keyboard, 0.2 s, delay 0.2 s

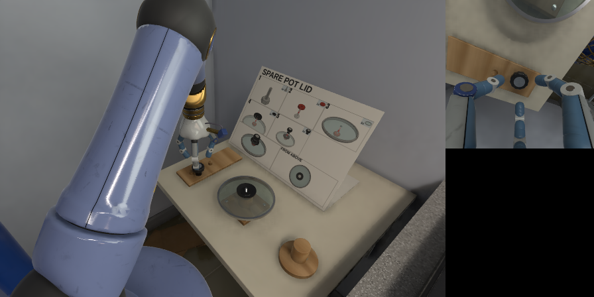R -81 501 617, 0 100 -2, -85 -1 -53, 59, tips 0 -38 146, 32 19 147, -33 19 146. Base. Camera 1398, 0 60 80, 100 0 0

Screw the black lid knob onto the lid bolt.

-
